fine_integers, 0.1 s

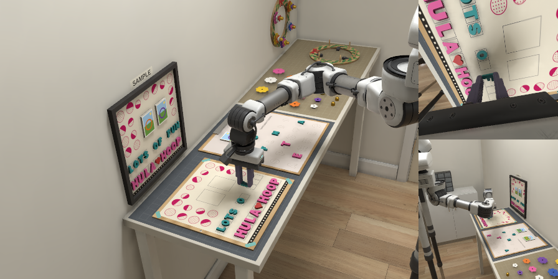R 641 129 45, 0 -1 -100, 100 1 0, 23. Base. Camera 135 1134 929, 44 -72 -54, -87 -48 -7
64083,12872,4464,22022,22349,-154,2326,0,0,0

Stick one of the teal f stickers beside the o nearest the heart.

63663,14723,4164,22047,22367,-100,1734,-21,16,-4
